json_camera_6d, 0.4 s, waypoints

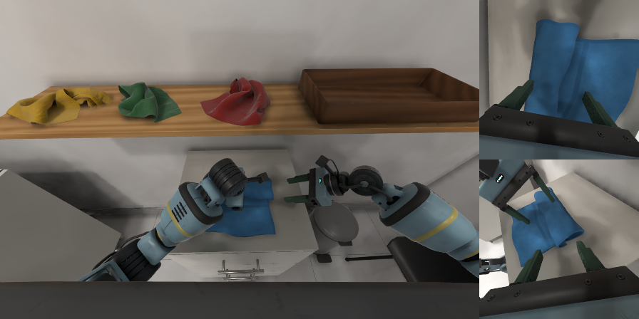R 172 104 550, -74 24 63, 31 -71 63, 66. L 2 119 572, 14 37 92, -3 93 -37, 96. Base. Head 0 49. Camera 1323, 0 -66 -75
{"right": {"position": [0.172, 0.104, 0.550], "rotation": [-0.603, -0.657, -0.452, 0.306, -0.714, 0.629], "gripper": 0.066}, "left": {"position": [0.002, 0.119, 0.572], "rotation": [0.990, -0.024, -0.141, -0.029, 0.930, -0.365], "gripper": 0.096}, "base": [0.000, 0.000, 0.000], "head": [0.002, 0.851]}

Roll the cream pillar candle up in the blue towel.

{"right": {"position": [0.172, 0.103, 0.550], "rotation": [-0.603, -0.657, -0.452, 0.306, -0.714, 0.630], "gripper": 0.066}, "left": {"position": [0.002, 0.095, 0.602], "rotation": [0.990, -0.032, -0.139, -0.030, 0.905, -0.425], "gripper": 0.094}, "base": [0.000, 0.000, 0.000], "head": [0.002, 0.849]}
